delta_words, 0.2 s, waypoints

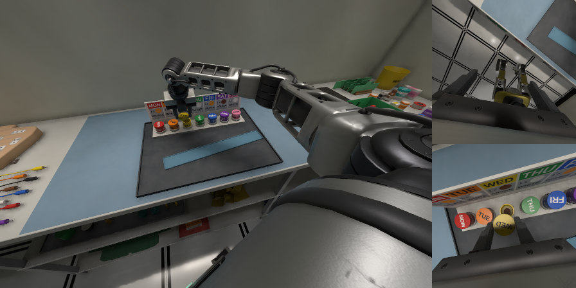R -140 356 520, -9 94 32, 97 0 26, 45. L -282 88 40, 0 100 0, 80 0 60, 110. Base. Head -37 46. Camera 461, 0 72 70, 100 0 0

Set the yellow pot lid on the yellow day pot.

R right 3 down 1 away 24 tipaway 0 close 5 L right 0 B500500500 E500500
